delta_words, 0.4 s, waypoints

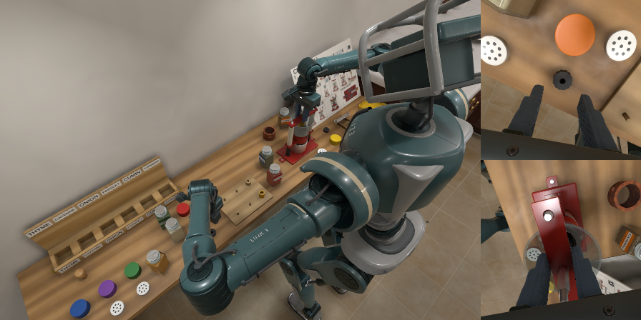R 210 708 824, 0 100 0, -65 0 76, 25. L -136 837 430, 0 100 -1, 57 1 82, 41. Base. Camera 905, -3 76 65, 100 4 0

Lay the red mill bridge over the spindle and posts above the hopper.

R down 5 cw 1 close 9 L right 0 B500500500
